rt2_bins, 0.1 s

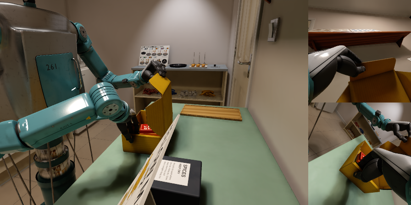R 446 -95 851, 14 14 -98, 0 99 14, 4, tips 15 35 123, 20 54 125, 3 55 125. L 520 79 1033, 59 -76 -27, -41 0 -91, 0, tips 19 -44 123, 22 -57 127, 5 -53 126. Base. Camera 639 -614 1162, -20 93 -32, 98 20 -3

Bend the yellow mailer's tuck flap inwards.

0 128 128 128 128 128 128 255 128 128 128 128 128 128 128 128 128 129 128 119 128 107 129 255 128 128 128 128 128 128 129 129 128 128 128 128
